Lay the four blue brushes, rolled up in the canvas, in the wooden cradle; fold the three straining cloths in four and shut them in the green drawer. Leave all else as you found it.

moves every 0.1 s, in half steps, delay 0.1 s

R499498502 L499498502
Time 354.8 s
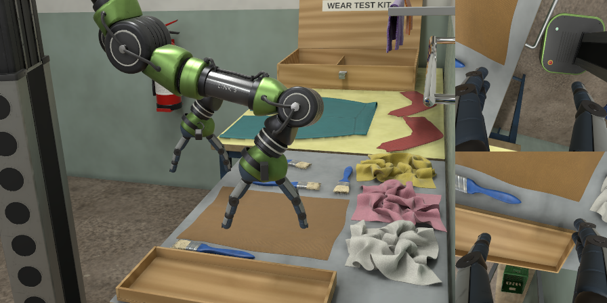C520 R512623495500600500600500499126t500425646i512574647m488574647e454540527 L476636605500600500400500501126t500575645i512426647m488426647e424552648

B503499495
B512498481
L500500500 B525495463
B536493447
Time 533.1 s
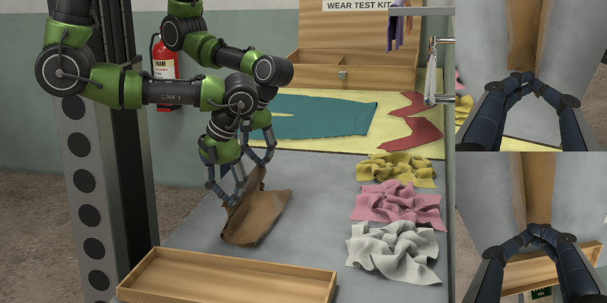C520 R496626528517598494593482468000t500494645i512504646m488504646e419549521 L516626585514599495407515533000t500507645i512495647m488496647e468550644

R513486494 L515484495498500494500
R513484495498500494500 L513484495498500494500
R513484495498500494500 L513486495498500494500
R513484495498500494500 L514486497498500494500
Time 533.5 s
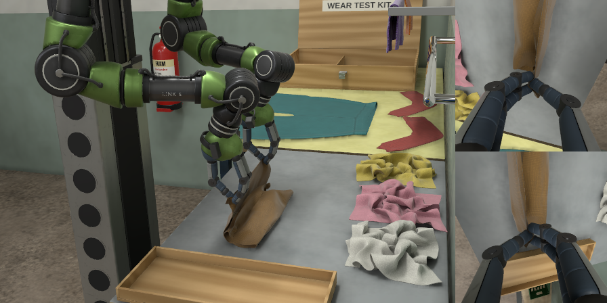C520 R498623527519598493593480468000t500494645i512504646m488504646e420549522 L519623584517598494407518532000t500507645i512495647m488496647e468550644

R513486495498500494500 L513484495497500492500
R513486495 L513484495
R513486495498500494500 L511486496498500494500
R511486496 L511488496498500494500
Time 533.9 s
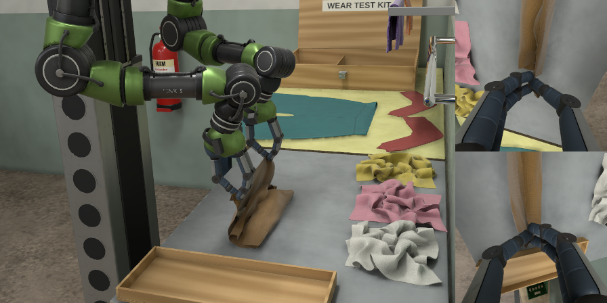C520 R501621527522597492592477468000t500494645i512504646m488504646e420549522 L521621583520598493408522532000t500507645i512495647m488496647e468550644

R509488497499500496500 L509490497
R506492498 L506492498
R504496499
hold
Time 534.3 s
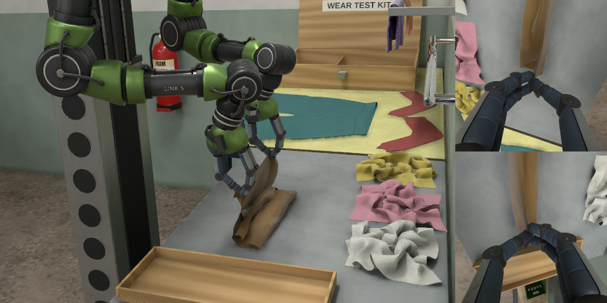C520 R503619526524597492591475468000t500494645i512504646m488504646e420549522 L523619583523597492408524532000t500507645i512495647m488496647e468550644

L500498500
hold
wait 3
R502496499499500498500 L501498502
R504494499 L503496501499500498500
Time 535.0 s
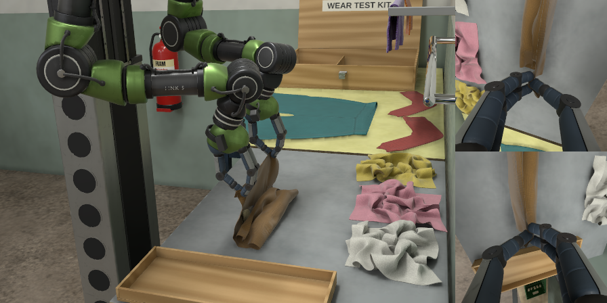C520 R503619526524597492591474468000t500494645i512504646m488504646e420549522 L523619582523597492408524532000t500507645i512495647m488496647e468550644

R507490495499500496500 L506492500
R509488495 L508490497499500496500
R511486496499500496500 L509488497
R511486496 L509488497499500496500
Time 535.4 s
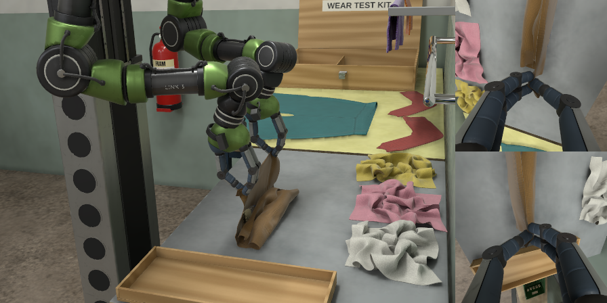C520 R504618525526596491591473469000t500494645i512504646m488504646e420549522 L524618582524597492409525532000t500507645i512495647m488496647e468550644

R511486496499500496500 L510488499499500496500
R513486495 L510488499
R513486495497500497500 L510488499499500496500
R513486495497500497500 L509488497
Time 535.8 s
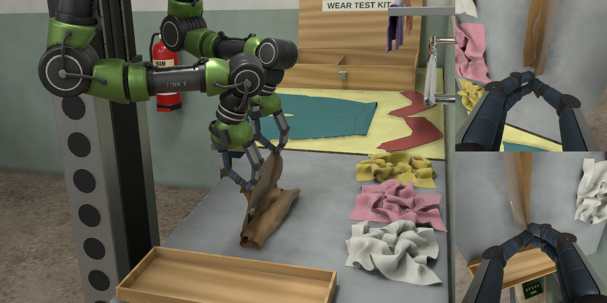C520 R506616525527596491591471469000t500494645i512504646m488504646e421549522 L526616582525596491409527532000t500507645i512495647m488496647e468550643

R509486495 L509490497499500496500
R509488495499500496500 L508490497
R507490495 L506492498
R506492498 L504494499499500498500
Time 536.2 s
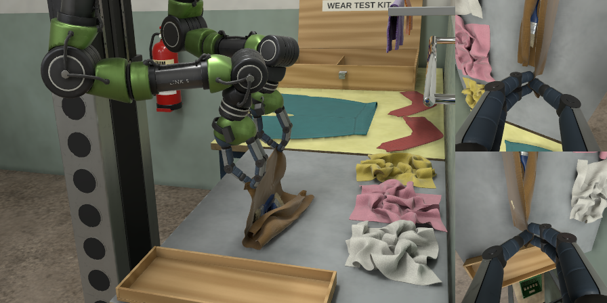C520 R508614524529595490590470469000t500494645i512504646m488504646e422550522 L527615581527596491409529531000t500507645i512495647m488496647e468551643

hold
hold
hold
hold
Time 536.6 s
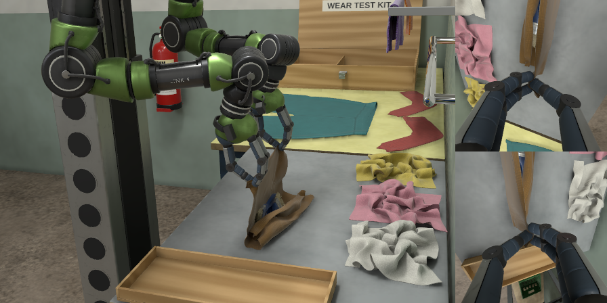C520 R509613524529595490590469469000t500494645i512504646m488504646e422550522 L528614581528596490410529531000t500507645i512495647m488496647e469551643

hold
R492504503 L495502504
R487506505501500502500 L487504506501502502500
R477512508501500504500 L480510509501502504500
R471514508502502506500 L472512510
R467518509502502506500 L468516511502500506500
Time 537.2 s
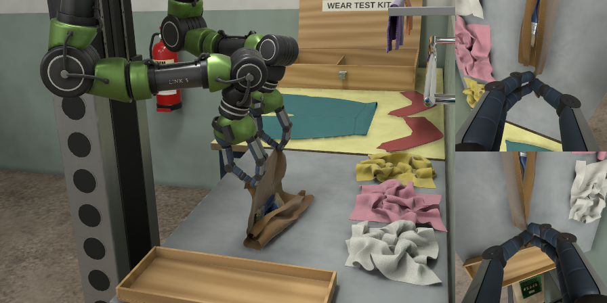C520 R508614524529595490590470469000t500494645i512504646m488504646e421549522 L527615581527596490410529532000t500507645i512495647m488496647e468550643

R466518512503500508500 L466518512502500506500
R466518512503500508500 L467518514502500506500
R464520512503500508500 L467518514502500506500
R466520512503500508500 L467518514502500506500
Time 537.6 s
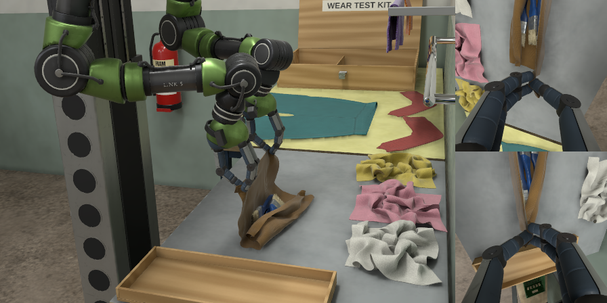C520 R503617526525596491591473468000t500494645i512504646m488504646e419549521 L522617583524597491409526532000t500507645i512495647m488496647e467550646

R466522512502500506500 L469520513502500506500
R468522511502500506500 L470522511502500506500
R468524511502500506500 L470524511502500506500
R470524511503500508500 L470524511503500508500
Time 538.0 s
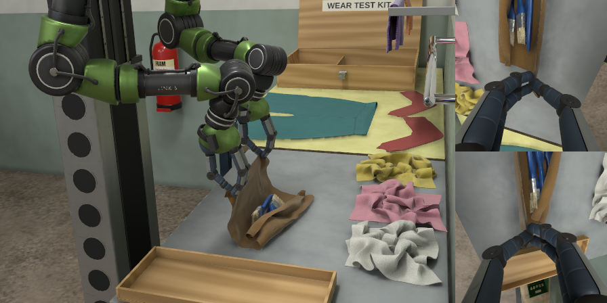C520 R497620528522597492592477468000t500494645i512504646m488504646e417548521 L517621585521597492408523532000t500507645i512495647m488496647e466549648

R470526511503500509500 L472526512503500508500
R472526510503500509500 L474526511503500509500
R472528510503500509500 L474526511503500508500
R474528509505500507500 L474528509503500509500
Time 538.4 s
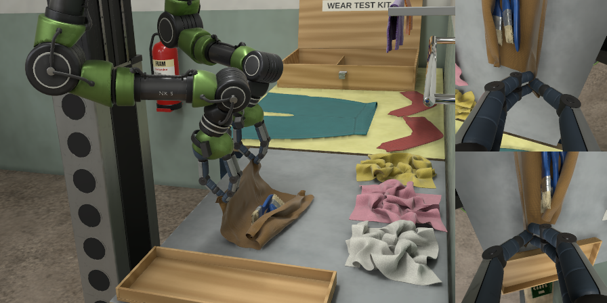C520 R492624530517598493593482467000t500494645i512504646m488504647e415547520 L512625587517598494407518533000t500507645i512495647m488496647e465549649

R474530509505500507500 L474528509503500508500
R474530509503500508500 L475530509503500508500
R474530509503500509500 L478530510503500508500
R475530509503500509500 L478530510503500509500
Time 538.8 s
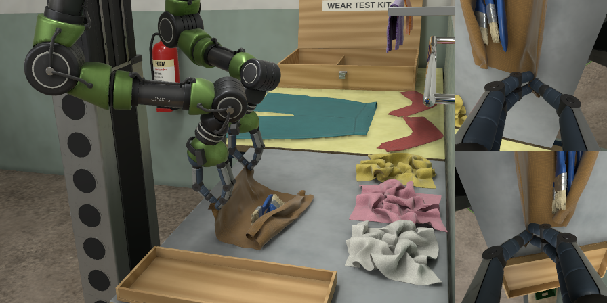C520 R488629531513599495593486467000t500494645i512504646m488504647e415547519 L508629588513599495407514533000t500507645i512495647m488496647e466549650

R475530509503500509500 L477530508503500509500
R477530508503500509500 L477530508503500509500
R475532509503500509500 L477530508503500509500
R477532506503500508500 L478530510503500508500
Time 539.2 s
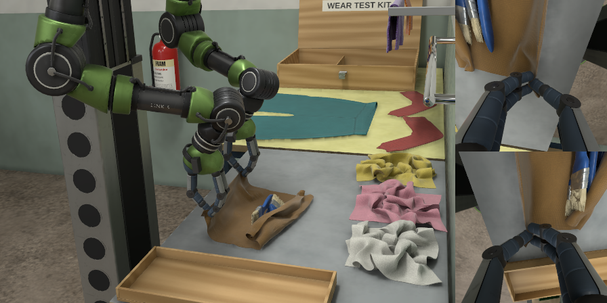C520 R484634533508600497594491467000t500494645i512504646m488504647e416547519 L504634589508600497406509533000t500506645i512495647m488496647e466549649

R475532507502500506500 L479530507502500506500
R475532507502500506500 L479532507502500506500
R477532508502500506500 L481532507502500506500
R481532507502500506500 L482530508502500506500
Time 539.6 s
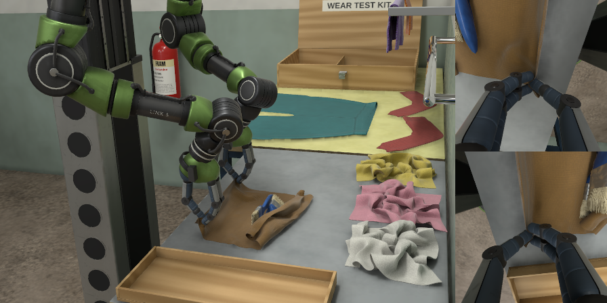C520 R480639534504600498594495467000t500494645i512504646m488504647e417548519 L501639590504600499406505533000t500506645i512495647m488496647e467549649

R483528506502500506500 L486528507502500506500
R487522505 L487522505
R491516503501500504500 L491516503501500504500
R494510502 L494510502
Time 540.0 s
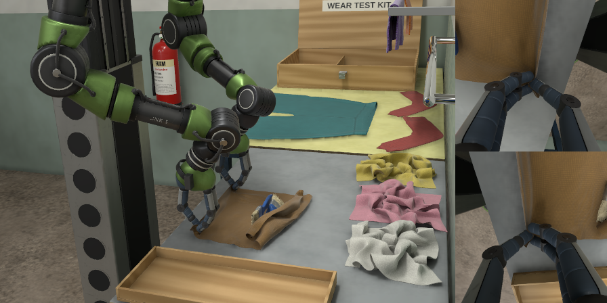C520 R478644535501600499594499467000t500494645i512504647m488504647e418548519 L498644591501600500406501533000t500506645i512495647m488496647e468550648

hold
hold
hold
R500502500i500483491 L498502501t500478488i500517491
R500506500t500513493i500491495m500491495 L499504503t500487493i500509495m500508495
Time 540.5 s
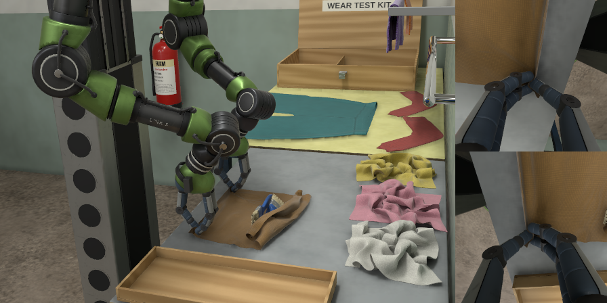C520 R477645535500600500594500467000t500494645i512504647m488504647e418548519 L498645592500600500406500533000t500506645i512495647m488496647e469550647

Rt500494498i500508499m500508499 L499506503t500505499i500493499m500492499
R498506501t500483500i500514500m500515500 L500506500t500515501i500483500m500486500
Rt500480501i500521501m500520501 L498504501t500521501i500480500m500479500
R494502502t500484502m500516501 L496502501m500484501
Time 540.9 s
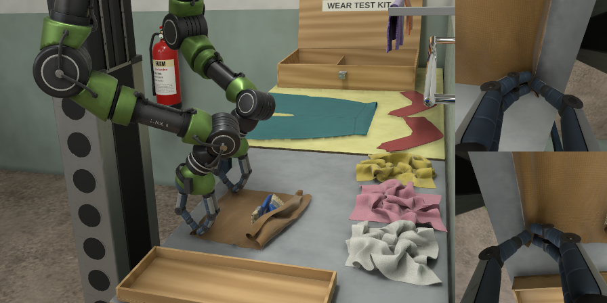C520 R477646535500600500594500467004t500488644i512509646m488510646e419548519 L497646592500600500406500533004t500511644i512489646m488490646e469550647

R494500502t500493500m500509500 L494500502t500508500i500493500
R492500503t500498500i500503500 L492500503t500502500
R492500503m500501500 L492500503m500499500
R492500503 L491500503
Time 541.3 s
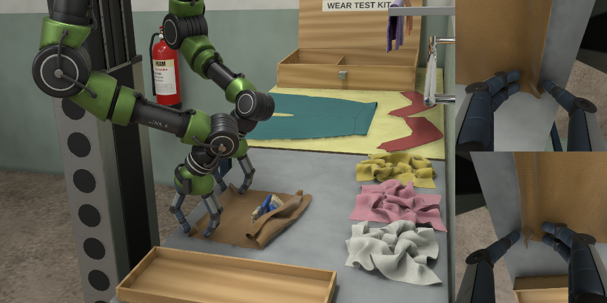C520 R476646535500600500594500467034t500474645i512525647m488525646e418548518 L497646592500600500406500533034t500526645i512475646m488475647e469550648

R491500503 L491500503
R491500503 L491500503
R491500503 L492500503
R492498503 L492498503
